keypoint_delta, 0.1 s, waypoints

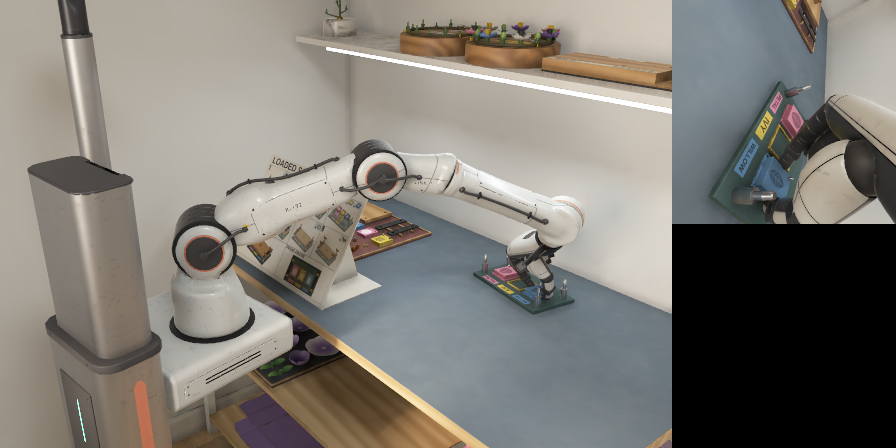R 484 767 1433, 38 90 19, -43 -1 90, 22, tips 21 36 176, 22 95 178, 9 64 89, -14 61 80, -31 59 72. Base. Camera 799, 0 38 92, 100 1 0

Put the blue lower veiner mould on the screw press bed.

R500501500493499514507500486t500502501i500498500m500499500r500500500l501500500 B500500500
